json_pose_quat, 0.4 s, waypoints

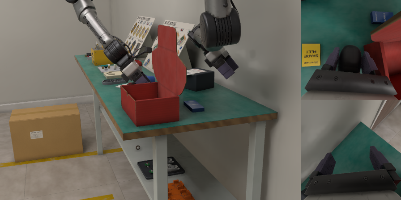R 286 -45 126, 48 -47 -74, -71 -71 0, 94. L 26 154 63, 56 -32 -76, -42 -90 7, 59. Base. Camera -491 -1083 395, 38 88 -28, 91 -40 -3
{"right": {"position": [0.286, -0.045, 0.126], "rotation": [0.137, 0.862, -0.357, 0.333], "gripper": 0.094}, "left": {"position": [0.026, 0.154, 0.063], "rotation": [0.106, 0.919, -0.191, 0.328], "gripper": 0.059}, "base": [0.000, 0.000, 0.000]}

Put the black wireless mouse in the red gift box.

{"right": {"position": [0.285, -0.045, 0.126]}, "left": {"position": [-0.012, 0.130, 0.126], "rotation": [0.076, 0.925, -0.117, 0.355], "gripper": 0.050}}
